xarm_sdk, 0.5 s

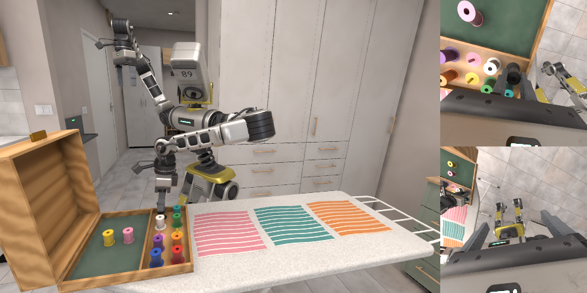R 316 -129 1338, 0 0 -100, 0 -100 0, 110. L 385 201 936, 11 -8 -99, -56 -83 0, 25. Base. Camera 708 748 1310, -72 -64 -26, -67 74 2
right.set_servo_cartesian([315.9, -129.0, 1337.8, -179.9, 0.0, 0.0])
right.set_gripper_position(850)
left.set_servo_cartesian([385.5, 201.2, 936.2, -179.9, -7.9, -34.2])
left.set_gripper_position(195)
base.move(0.0, 0.0, 0.0)

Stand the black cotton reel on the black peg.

right.set_servo_cartesian([315.9, -129.1, 1337.9, -179.9, 0.0, 0.0])
left.set_servo_cartesian([385.7, 201.1, 923.2, -179.9, -7.9, -34.2])
left.set_gripper_position(156)
